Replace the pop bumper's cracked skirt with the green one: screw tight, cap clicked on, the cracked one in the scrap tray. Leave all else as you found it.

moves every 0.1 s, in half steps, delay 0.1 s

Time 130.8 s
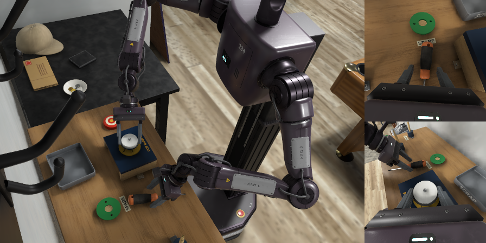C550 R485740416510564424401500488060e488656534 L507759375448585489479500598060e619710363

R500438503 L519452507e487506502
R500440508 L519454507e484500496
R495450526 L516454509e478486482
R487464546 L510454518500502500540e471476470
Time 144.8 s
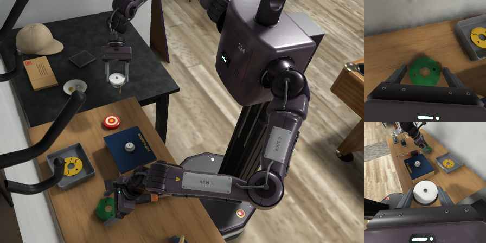C550 R467719472510564424401500488060e515652577 L470761362444582490484500599096e581685347

L503498500500500500460
L503498500500500500460
L500498500500500500460
hold
L503498500501500501460
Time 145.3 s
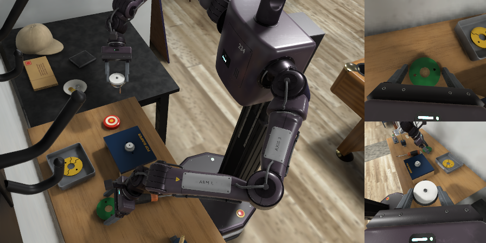C550 R467719472510564424401500488060e515652577 L470761362444582490484500599083e581685347

L503498500501500501460
L503498500500500500490
L503498500500500500490
L503498500500500500490
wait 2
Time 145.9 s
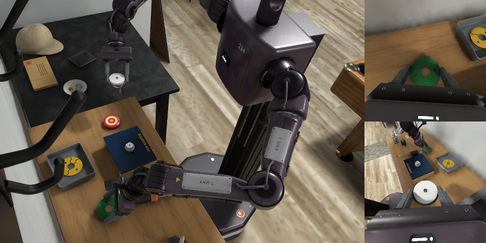C550 R467719472510564424401500488060e515652577 L470761362444582491484500599077e581685347

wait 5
L500500500
hold
hold
hold
L503494500
L503488500
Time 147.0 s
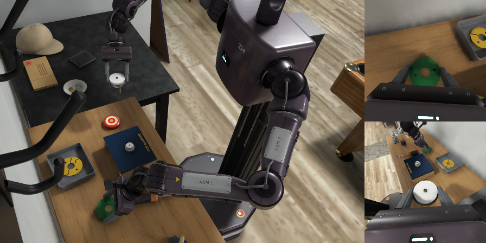C550 R467719472510564424401500488060e515652577 L470761362444582491484500599077e581685347

L501468501
L503448506
L508436518
L512434536
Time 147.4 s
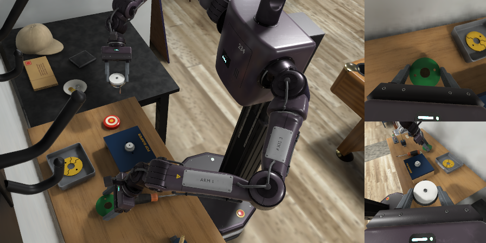C550 R467719472510564424401500488060e515652577 L470754363443582491484500599077e581683346

L516436559
L519442576
L519456587
L522474593
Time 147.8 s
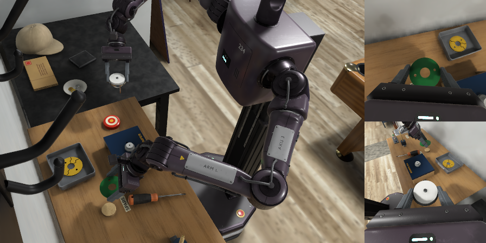C550 R467719472510564424401500488060e515652577 L473741375443582491484500599077e580681346

L524486597
L525494598
L525500601
L525504601
